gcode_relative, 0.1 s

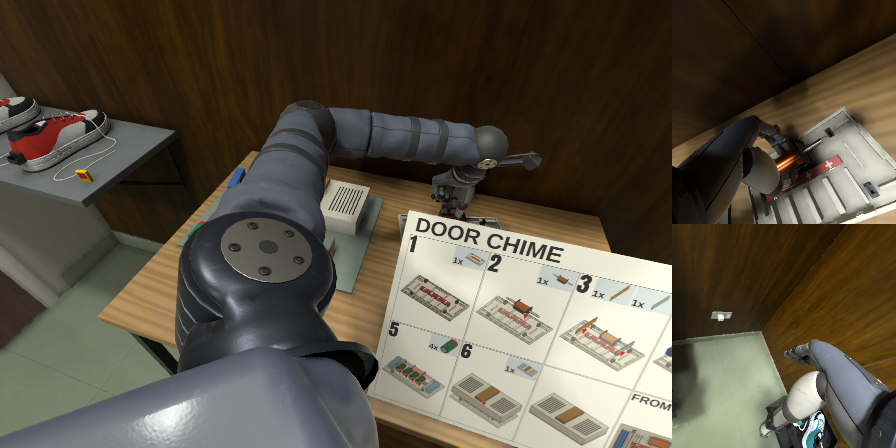R 631 -227 1122, 0 0 -100, 100 0 0, 96, tips 15 -12 123, 21 106 124, 4 106 125, -13 107 122, -28 104 102. L 527 487 811, -12 -22 -97, -37 -90 25, 28, tips 15 -24 124, 24 -66 125, 7 -66 125, -10 -43 56, -22 -42 51. Head 69 45. Camera 80 76 1330, 25 66 -71, 93 -36 0

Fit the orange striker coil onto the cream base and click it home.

T2 G91 G1 X-0.3 Y0.0 Z1.9 A0.0 B0.0 C0.0 S28.1
